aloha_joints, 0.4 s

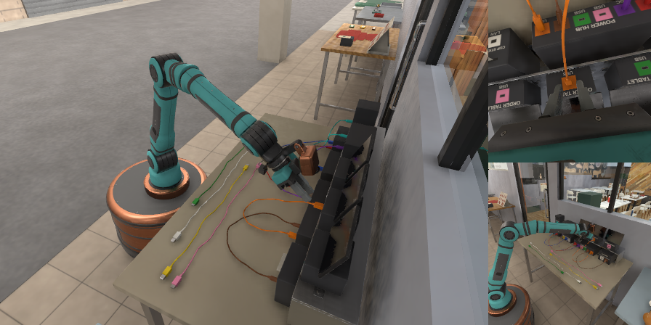R joints 38 18 82 31 41 -45, 829 -512 191, 72 -14 -68, 18 98 0, 27. Camera 773 -1183 783, -17 79 -60, 98 22 1
[0.671, 0.306, 1.430, 0.548, 0.714, -0.778, 0.24]

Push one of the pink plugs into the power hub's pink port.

[0.750, 0.176, 1.609, 0.782, 0.903, -1.216, 0.24]
